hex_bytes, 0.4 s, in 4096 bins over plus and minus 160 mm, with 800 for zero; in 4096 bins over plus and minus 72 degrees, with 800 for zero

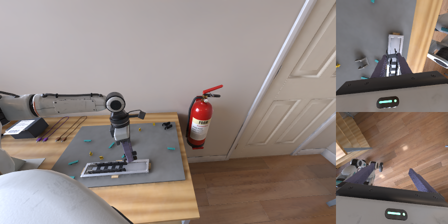R 463 264 -53, 0 100 0, 85 0 -52, 128. L -171 480 312, 6 98 -18, 29 -19 -94, 39. Base. Head 31 37. Camera 558, 0 60 80, 100 0 0

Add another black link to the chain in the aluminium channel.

80080080080080080000073487D8AB7E27C3937C55800800800800800
